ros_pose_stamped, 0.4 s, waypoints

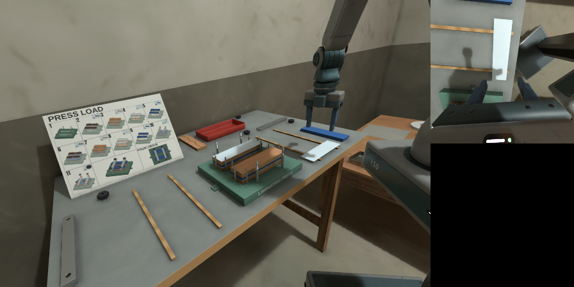R 246 -272 130, 0 0 -100, -80 60 0, 67. Base. Camera 507 437 404, 16 -90 -42, -99 -13 -10
pose: {position: {x: 0.2457, y: -0.2718, z: 0.1300}, orientation: {x: -0.446, y: 0.895, z: 0.002, w: 0.001}}
gripper: {position: 0.0671}
base: {forward: 0.0000, left: 0.0000, turn_left: 0.000}

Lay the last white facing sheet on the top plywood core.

pose: {position: {x: 0.2289, y: -0.2963, z: 0.0665}, orientation: {x: -0.378, y: 0.926, z: 0.000, w: 0.000}}
base: {forward: 0.0000, left: 0.0000, turn_left: 0.001}
